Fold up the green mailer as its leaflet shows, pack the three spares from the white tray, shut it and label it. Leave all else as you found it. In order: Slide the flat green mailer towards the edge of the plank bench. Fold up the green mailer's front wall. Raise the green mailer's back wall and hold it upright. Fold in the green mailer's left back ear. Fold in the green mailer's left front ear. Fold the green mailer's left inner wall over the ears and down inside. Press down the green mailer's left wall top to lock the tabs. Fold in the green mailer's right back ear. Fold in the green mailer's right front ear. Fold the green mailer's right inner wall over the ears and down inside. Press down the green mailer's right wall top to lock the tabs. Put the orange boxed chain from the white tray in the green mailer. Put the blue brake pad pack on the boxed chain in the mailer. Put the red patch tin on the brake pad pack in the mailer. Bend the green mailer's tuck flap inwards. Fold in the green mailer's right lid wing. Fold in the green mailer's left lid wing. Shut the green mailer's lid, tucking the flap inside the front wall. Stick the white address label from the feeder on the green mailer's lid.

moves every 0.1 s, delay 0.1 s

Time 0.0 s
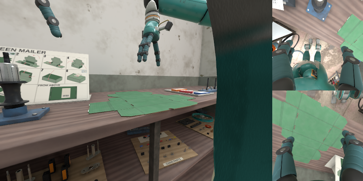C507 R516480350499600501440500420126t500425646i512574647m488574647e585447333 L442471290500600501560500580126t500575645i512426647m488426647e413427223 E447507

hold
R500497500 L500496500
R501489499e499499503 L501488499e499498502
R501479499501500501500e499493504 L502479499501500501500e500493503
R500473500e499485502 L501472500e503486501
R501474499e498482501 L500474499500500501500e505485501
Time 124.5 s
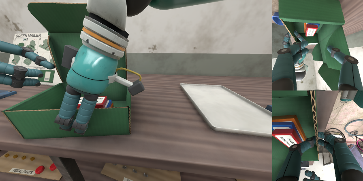C525 R471532285455589498506501400000t500493644i512507646m488507646e570467293 L442510300575556535470482594052t500536646i512467647m488467647e363447225 E500525

L460500504
L479500504t500498500
hold
hold
hold
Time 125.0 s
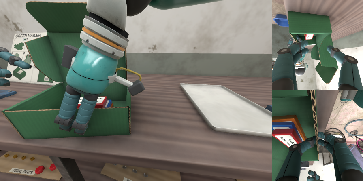C525 R471532285455589498506501400000t500493644i512507646m488507646e570467293 L429510300575556535470482594051t500535646i512467647m488467647e363443218 E500525

hold
L499501501
hold
L500501501
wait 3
R501505499t500512494i500490496m500490496 L490502510506511505500
R501502499t500501500i500499500m500499500 L482503520513521510500
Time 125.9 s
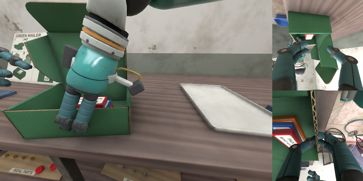C525 R471532285455589498506501400000t500493644i512507646m488507646e570467293 L430510301575556535470482594051t500535646i512467647m488467647e363443218 E500525

Rt500499500i500501500m500501500 L480503524516524512500
R502500500t500498500i500503500m500503500 L483503523516525512500
R508486500t500497499i500503499m500503499 L489504523515525512500e504513532
R514470500500501500500t500493500i500507500m500508500 L494505524515525512500e506512534
R517462500t500484500i500515500m500516500 L499506524515526512500e509511536
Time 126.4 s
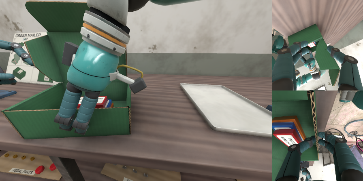C525 R472530284456590498506500400003t500489645i512509646m488509646e572465292 L421512312574565518518455588051t500535646i512467647m488467647e364451232 E500525

R520464501498502501500t500495501i500505501m500505501 L502509524513526511500e511515537
R527469505495505509500t500492500i500509500m500509500 L506507525513526510500e514514538
R536477509491509516500t500487500i500514500m500513500 L510509523512527510500t500504500i500496500m500496500
R541480511489511520500t500479500i500522500m500522500 L516508521510528509500t500512500i500487500m500487500
R541481511489512521500e566514460 L520510519508529508500t500513500i500486500m500486500
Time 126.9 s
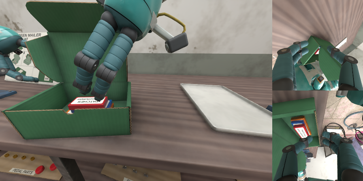C525 R486512286445583496498494400031t500475645i512523646m488524647e593459285 L422516325564577500565445552052t500535646i512466647m488466647e371458252 E500525

R538481513487511521500e556514458 L525512517505530507500t500510500
R534481518485510519500t500496500m500504500 L531513514502530507500
R523482527480507515500 L540514510500528506500
R511483534475503511500 L546516507498525505500
R501483538472500509500 L549517504496518503500
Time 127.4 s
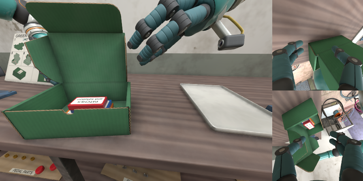C525 R504500296419557490486464408065t500458645i512540646m488541647e618468267 L438522332547585475588452504078t500548646i512453647m488453647e390465276 E500525

R497484539472499508500 L550515501495510501500
R496484539472499507500 L551514497494503500500
R496484539472499506500 L548513496495500500500
R497485539472499506500 L530508498497500500500
R494487537474499506500
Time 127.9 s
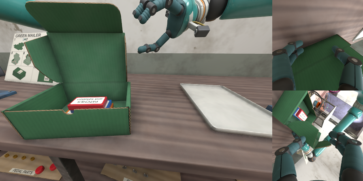C525 R504490316412532464496421439066t500458646i512541646m488541647e603477279 L465530332539583459589455492079t500548646i512453647m488453647e412471288 E500525

R482492522484499504500
R468498506
R463501499
R462501499500501500500
R462501499
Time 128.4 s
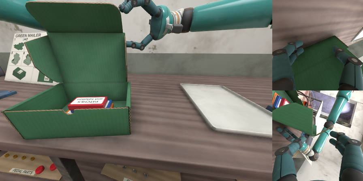C525 R492486325412517456502408461066t500458646i512541646m488541647e584479288 L467531332539582458589454492079t500548646i512453647m488453647e414472289 E500525

R465500499 L500501500
R479500499
R493501500
hold
hold
